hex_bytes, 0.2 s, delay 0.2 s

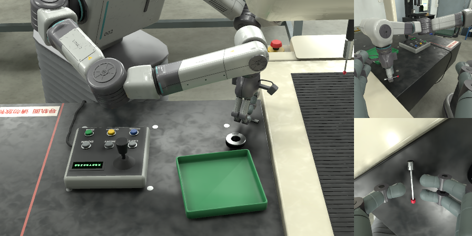R 163 953 1300, 0 100 0, -48 0 -88, 19, tips 0 -19 129, 12 17 130, -12 17 130. L 236 719 1527, -73 15 -67, -67 7 74, 126, tips 0 75 145, 12 -74 147, -12 -74 147. Camera 965, -2 59 81, 100 4 0

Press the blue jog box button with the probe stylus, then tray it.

805800841800800800D9D800800800800800800800800800800800800800800800000800800800800800800800800800
